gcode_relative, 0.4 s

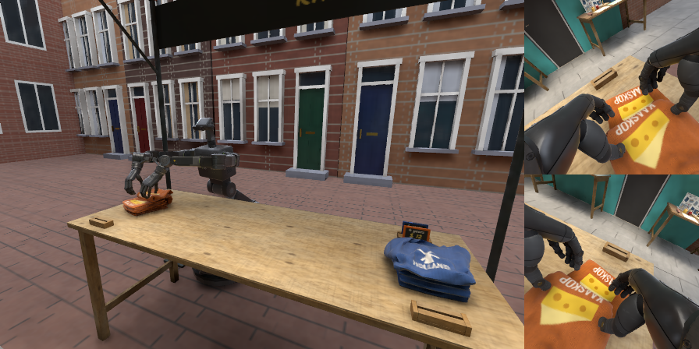R 650 -34 115, -15 26 -95, 98 20 -10, 53, tips 15 14 124, 21 81 126, 4 82 125, -13 82 122, -28 83 109. L 639 83 115, -10 -28 -96, -99 4 10, 53, tips 15 -13 125, 21 -80 126, 4 -81 125, -12 -81 122, -27 -80 112. Base. Camera 1349 1440 545, -79 -58 -22, -59 81 0

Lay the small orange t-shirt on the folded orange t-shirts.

T1 G91 G1 X2.2 Y0.8 Z-10.1 A0.0 B0.8 C1.0 S50.0
T1 M100 (thumb) 0.0 1.2 0.0
T1 M100 (index) 0.0 -1.1 0.0
T1 M100 (middle) 0.1 -2.1 0.1
T1 M100 (ring) 0.0 -2.1 0.0
T1 M100 (little) -0.2 -1.8 -0.1
T2 G91 G1 X0.4 Y1.3 Z-9.9 A-0.4 B0.8 C1.2 S49.9
T2 M100 (thumb) -0.1 -1.1 0.0
T2 M100 (index) 0.0 0.9 0.0
T2 M100 (middle) 0.0 1.4 0.0
T2 M100 (little) 0.0 -1.6 0.1
